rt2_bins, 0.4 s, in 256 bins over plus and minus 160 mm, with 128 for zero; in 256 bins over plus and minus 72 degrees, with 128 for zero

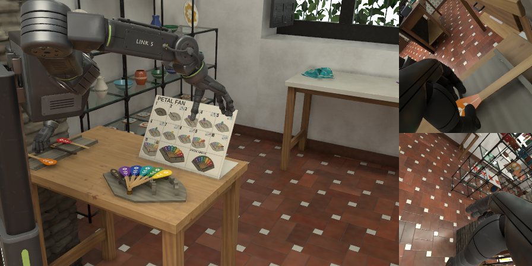R 335 -450 1300, 0 0 -100, 100 0 0, 81, tips 13 -10 103, 18 89 104, 3 90 105, -11 90 102, -24 88 86. L 84 488 888, 0 -1 -100, 86 51 0, 11, tips 15 -23 90, 14 -56 91, 5 -37 62, -8 -34 55, -18 -33 50. Base. Camera -235 -1300 1639, 50 79 -36, 85 -53 2

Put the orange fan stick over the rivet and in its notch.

0 128 128 128 128 128 128 0 128 128 128 128 128 128 128 128 128 128 128 128 128 128 128 121 132 123 128 128 125 220 128 128 128 128 128 128 128 128 128 128 128 128 128 128 128 128 128 128
